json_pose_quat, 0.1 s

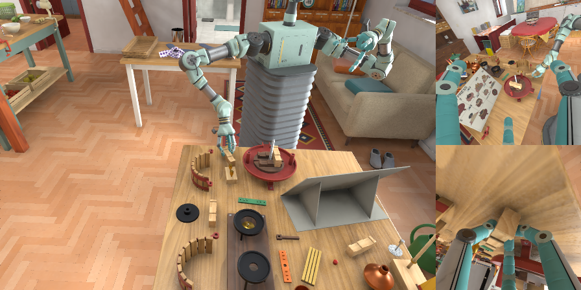R 342 -445 35, 54 -2 -84, 4 100 0, 23, tips 0 -30 152, 12 8 147, -11 8 147. L 424 77 541, 23 -92 -32, -90 -32 28, 142, tips 0 82 147, 71 -41 147, -71 -41 147. Base. Camera 1367 -901 940, -74 28 -61, 34 94 3
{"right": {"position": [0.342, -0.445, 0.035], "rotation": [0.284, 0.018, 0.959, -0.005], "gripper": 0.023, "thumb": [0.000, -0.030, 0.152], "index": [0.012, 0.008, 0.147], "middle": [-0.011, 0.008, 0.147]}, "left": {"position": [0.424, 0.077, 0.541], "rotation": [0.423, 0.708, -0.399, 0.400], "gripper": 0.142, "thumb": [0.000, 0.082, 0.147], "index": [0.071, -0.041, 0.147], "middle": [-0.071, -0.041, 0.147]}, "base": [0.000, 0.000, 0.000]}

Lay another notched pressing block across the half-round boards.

{"right": {"position": [0.348, -0.443, 0.078], "rotation": [0.283, 0.022, 0.959, -0.006], "gripper": 0.008, "thumb": [0.000, -0.013, 0.147], "index": [0.008, -0.004, 0.142], "middle": [-0.005, -0.005, 0.142]}}
